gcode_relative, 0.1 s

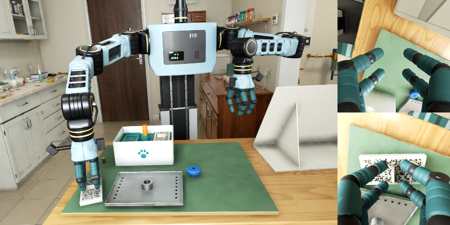R 586 -388 46, -1 0 -100, -99 -12 1, 17, tips 18 -17 131, 19 17 131, -19 17 131, -19 -16 131. L 416 134 160, 1 -1 -100, 97 23 1, 28, tips 18 22 131, 19 -23 131, -19 -22 131, -19 22 131. Base. Camera 1193 -246 416, -95 14 -29, 16 99 -4

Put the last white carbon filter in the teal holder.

T1 G91 G1 X0.0 Y-0.1 Z-1.3 A0.0 B0.0 C0.0 S8.5
T2 G91 G1 X0.0 Y0.0 Z0.0 A0.0 B0.0 C0.0 S28.0
